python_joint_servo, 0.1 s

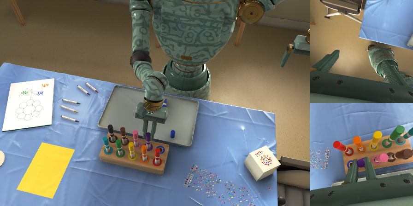R joints 65 -8 -23 73 40 -118 65, 690 -65 138, 51 -1 -86, -1 -100 0, 18. L joints 26 135 -13 116 159 -91 37, 359 440 305, 0 0 -100, 0 -100 0, 110. Torso joints 229. Base. Camera 1195 73 1046, -58 -13 -80, -23 97 1
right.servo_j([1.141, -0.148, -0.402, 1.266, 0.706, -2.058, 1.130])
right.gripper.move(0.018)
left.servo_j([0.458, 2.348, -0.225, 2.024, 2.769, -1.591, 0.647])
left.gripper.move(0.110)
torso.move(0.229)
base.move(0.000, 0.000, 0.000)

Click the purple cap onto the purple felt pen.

right.servo_j([1.148, -0.151, -0.395, 1.235, 0.714, -2.056, 1.125])
right.gripper.move(0.000)
left.servo_j([0.449, 2.351, -0.216, 2.014, 2.777, -1.596, 0.646])
torso.move(0.227)
